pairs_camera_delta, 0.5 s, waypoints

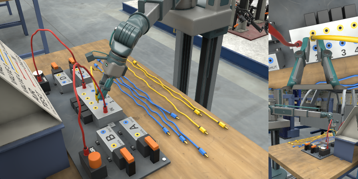R -118 14 931, -42 84 33, -40 -50 77, 13. Camera 633, -3 -83 -55

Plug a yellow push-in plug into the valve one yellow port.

position x=-12 y=+12 z=+1 rotation rx=-0.8 ry=-1.8 rz=+0.2 grip=-13
